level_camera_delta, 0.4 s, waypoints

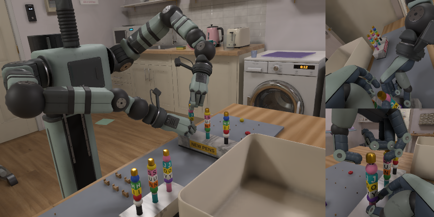R 66 343 764, 45 67 59, 79 0 -61, 2, tips 14 29 104, 14 48 105, 6 38 53, -8 36 47. L 68 267 765, -27 96 2, 7 0 100, 17, tips 14 -19 91, 14 -60 91, 6 -37 62, -8 -34 55. Base. Camera 410, -3 32 95, 100 8 0

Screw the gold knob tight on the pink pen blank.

R500500501500500500498t500508497i501492497m500500500r500499501 L502499501501410499499t500500500i500500500m500500500r500500499 B500500499
